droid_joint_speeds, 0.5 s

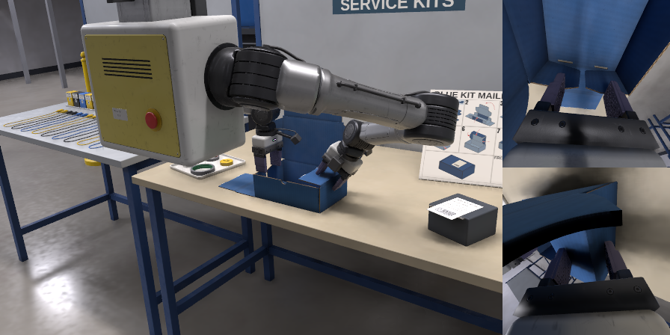R joints 67 42 -96 99 93 -43 48, 486 -108 883, -1 57 -82, 0 -82 -57, 56. L joints 78 30 -107 100 76 -70 -15, 480 114 887, -1 0 -100, -100 -1 1, 65. Torso joints 398. Base. Camera -694 -838 1416, 71 62 -33, 64 -77 -7

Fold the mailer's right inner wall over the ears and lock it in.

[0.18, -0.12, -0.19, 0.04, -0.30, -0.20, 0.40, 0.47, 0.00, 0.00, 0.00, 0.00, 0.00, 0.00, 0.00, 0.30, -0.001, 0.000, 0.000, 0.000]
